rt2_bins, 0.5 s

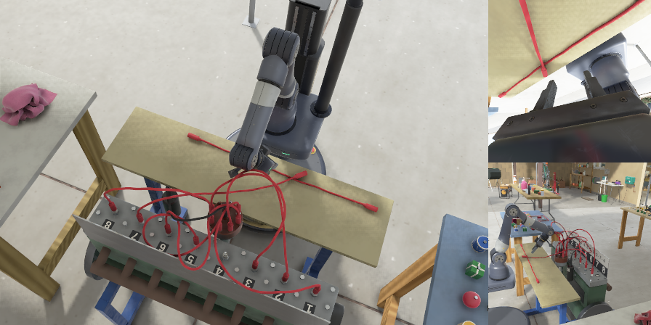R 345 55 117, -56 21 -81, -37 -93 1, 55. Base. Camera 1100 217 1419, -47 -15 -87, -37 93 4

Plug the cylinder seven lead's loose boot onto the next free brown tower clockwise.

0 103 197 100 140 158 68 127 128 128 128
